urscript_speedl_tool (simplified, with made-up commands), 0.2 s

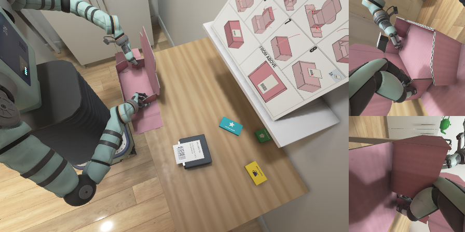R -126 746 393, 69 68 24, -33 0 94, 0, tips 13 28 103, 17 37 103, 3 40 104. L -195 713 601, 34 93 14, -36 0 93, 0, tips 13 -30 104, 17 -39 104, 4 -42 103. Base. Camera 1506, 1 92 39, 100 -1 0

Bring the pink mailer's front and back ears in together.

right: speedl(in_tool([0.006, 0.000, 0.004, 0.00, 0.00, 0.00]), a=5)
right: rq_move(255)
right: set_thumb([-0.002, 0.008, -0.003])
right: set_index([0.000, 0.000, 0.000])
right: set_middle([0.000, 0.000, 0.000])
left: speedl(in_tool([0.000, 0.000, 0.000, 0.00, 0.00, 0.00]), a=5)
left: rq_move(255)
left: set_thumb([0.000, 0.000, 0.000])
left: set_index([0.000, 0.000, 0.000])
left: set_middle([0.000, 0.000, 0.000])
set_base([0.000, 0.000, 0.00])
